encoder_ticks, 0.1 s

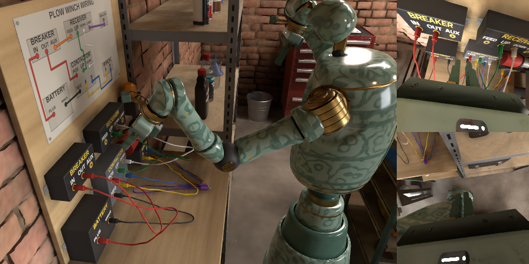R joints 131 36 -67 135 -98 118 -133, 264 -105 418, 32 12 -94, 35 -94 0, 6. L joints 60 18 25 96 62 -149 44, 561 500 317, 62 16 -77, 25 -97 0, 14. Torso joints 354. Base. Camera 64 1118 794, 35 -79 -50, -92 -40 0
3541,2458,1291,3589,930,3390,532,6,2730,2251,2337,3144,2756,348,2546,14,354,0,0,2048

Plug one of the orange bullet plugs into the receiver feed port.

3541,2459,1292,3589,930,3389,532,8,2739,2153,2318,3205,2737,269,2610,14,354,0,0,2048
